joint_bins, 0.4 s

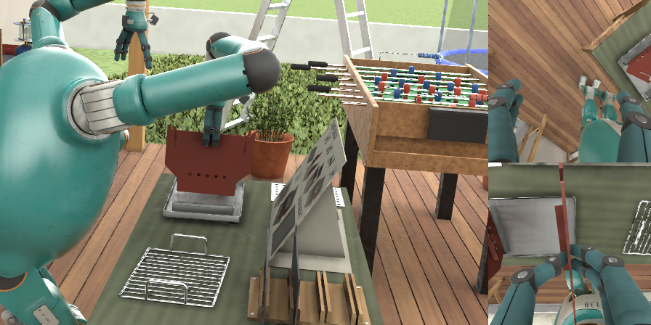R joints 123 65 -76 121 -67 87 22, 380 -102 218, -5 3 -100, -47 -88 0, 0, tips 0 -8 145, 12 6 146, -12 6 146. L joints 119 110 -64 114 120 -112 143, 348 390 335, 0 0 -100, 26 -97 0, 126, tips 0 75 145, 12 -74 147, -12 -74 147. Torso joints 415. Base. Camera -411 -1728 708, 46 84 -29, 88 -46 7

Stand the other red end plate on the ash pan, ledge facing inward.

128 121 126 125 126 127 137 0 128 128 128 128 128 128 128 128 128 128 128 128 128 128 128 128 255 128 128 128 128 128 128 128 128 128 128 128 128 128
